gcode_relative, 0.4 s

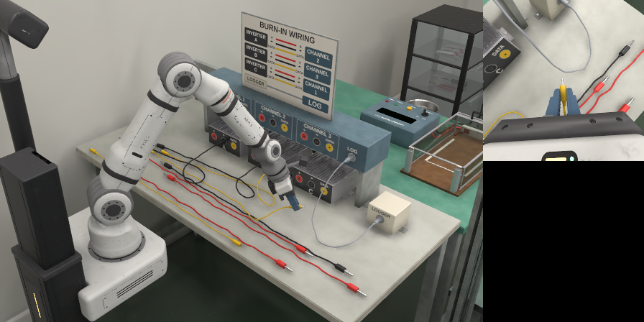R 545 -274 102, 31 -29 -90, -69 -72 0, 11. Camera -623 -1156 1173, 61 59 -53, 69 -73 -1

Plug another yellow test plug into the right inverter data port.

G91 G1 X43.2 Y15.6 Z-2.4 A-0.1 B-0.4 C15.9 S0.0
